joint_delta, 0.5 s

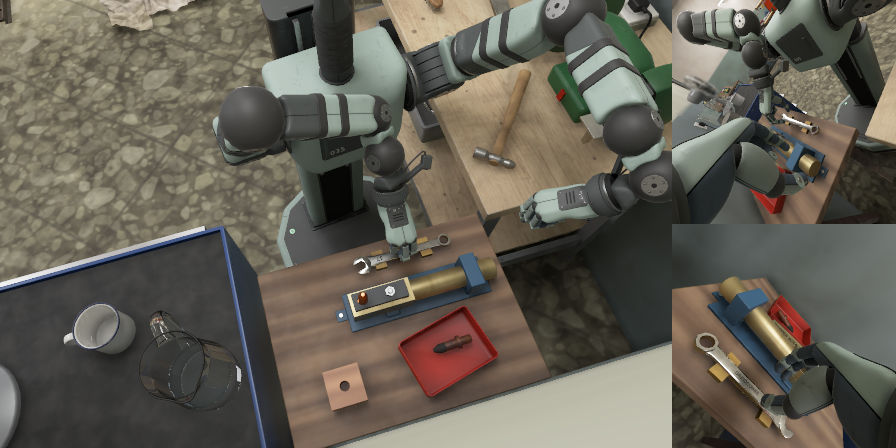R joints 147 0 77 127 71 -11 40, 367 9 74, 0 -1 -100, 100 -10 1, 29, tips 13 18 105, 20 60 105, 5 60 106, -8 34 56. L joints 150 28 28 77 34 -92 -133, 457 220 191, -1 0 -100, 42 91 -1, 22, tips 12 -15 104, 13 -63 106, 5 -37 62, -8 -34 55. Torso joints 639. Base. Camera 664 -186 937, -40 9 -91, 35 93 -6

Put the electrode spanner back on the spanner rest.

R592625518481525385363501t499500500i500500500m500500500r500500500 L499499500498499499500500t500500500m500501500r500500500 B500500500
